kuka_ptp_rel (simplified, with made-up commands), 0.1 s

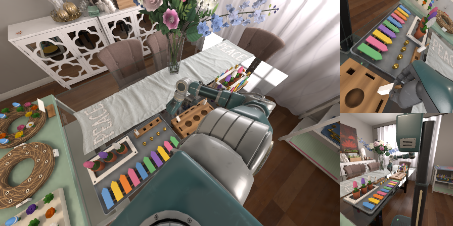R joints -20 57 4 108 80 -78 -69, 309 -332 113, -11 -19 -98, 16 97 -21, 5, tips 15 33 124, 16 61 125, 7 45 63, -10 42 56, -22 42 51. Torso joints 811. Base. Head -46 60. Camera 97 -53 755, 34 -35 -87, -72 -69 0

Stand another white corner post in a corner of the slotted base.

PTP_REL {A1 0.61, A2 -0.33, A3 -0.79, A4 -0.54, A5 -0.37, A6 0.21, A7 -0.19}
GRIP(0.0)
